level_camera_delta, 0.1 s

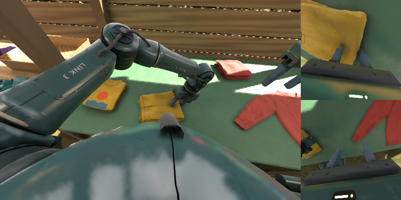R 419 235 236, 1 100 1, 99 0 -15, 60. L 139 448 292, -27 96 -3, 95 28 12, 44. Base. Head 9 54. Camera 469, 0 81 58, 100 0 0

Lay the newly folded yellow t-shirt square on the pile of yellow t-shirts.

R500500500 L498502500500500500494 B500500500 E500499
